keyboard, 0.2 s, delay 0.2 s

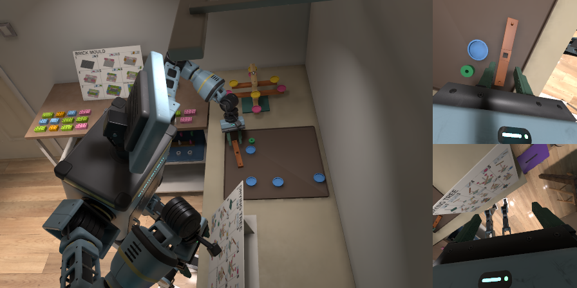R -164 871 367, 0 100 0, -40 0 -92, 110. L -59 1206 1058, 4 94 -33, -99 -1 -15, 40. Base. Camera 1274, -9 75 66, 99 12 0

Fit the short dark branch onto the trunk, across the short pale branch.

L> f14
